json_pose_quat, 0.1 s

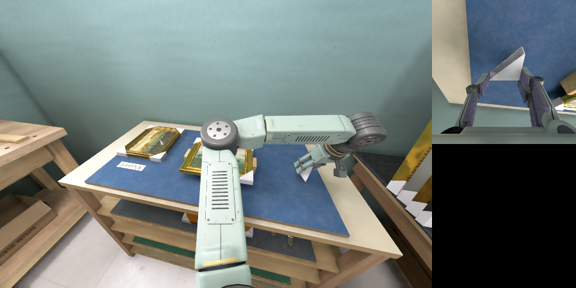R 762 -160 76, 37 17 -91, -41 91 0, 57. Base. Camera 238 31 482, 77 29 -57, 36 -93 0
{"arm": {"position": [0.762, -0.160, 0.076], "rotation": [0.202, -0.204, 0.957, 0.045], "gripper": 0.057}, "base": [0.000, 0.000, 0.000]}

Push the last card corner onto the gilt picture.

{"arm": {"position": [0.757, -0.150, 0.106], "rotation": [0.203, -0.218, 0.954, 0.039]}}
